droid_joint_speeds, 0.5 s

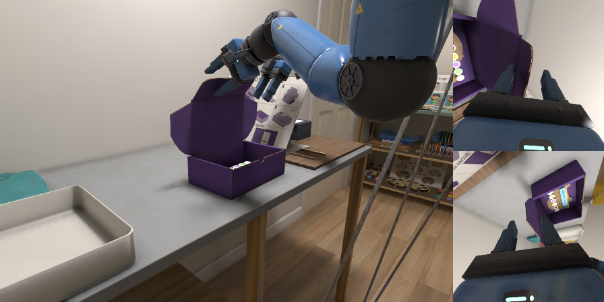R joints 11 11 104 31 -104 -71, 534 -192 225, 23 47 -85, -93 36 -5, 50. L joints -35 -8 122 -34 -63 -54, 513 52 279, 87 1 -50, 50 0 87, 55. Torso joints 819. Base. Camera -21 600 311, 64 -71 -28, -74 -67 0

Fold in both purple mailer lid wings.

[0.00, 0.00, 0.00, 0.00, 0.00, 0.00, 0.47, 0.33, 0.19, 0.35, 0.69, -0.83, -0.35, 0.44, 0.000, 0.000, 0.000, 0.000]
